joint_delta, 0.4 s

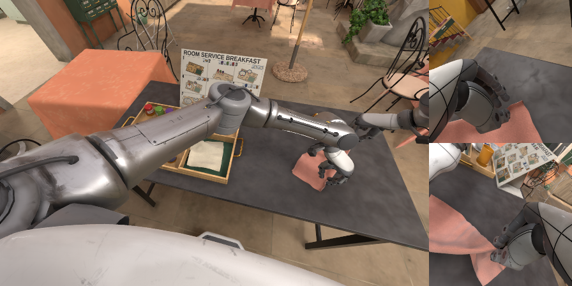R joints 60 76 -72 87 123 -47 -57, 646 -419 948, 1 2 -100, 46 89 2, 0, tips 17 41 135, 25 53 135, 8 51 135, -11 47 60. L joints 82 -7 -85 62 106 -46 -43, 482 -334 885, -1 -1 -100, 43 90 -1, 11, tips 17 -39 132, 27 -67 136, 7 -65 134, -11 -45 65. Torso joints 790. Base. Head 14 54. Camera 127 14 1478, 56 15 -81, 25 -97 0

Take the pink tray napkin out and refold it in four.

R500500500500500500500501t503527489i497487494m498488493r500500500 L500500500500500500500536t497520501i499485499m499483501r500502505 B500500500
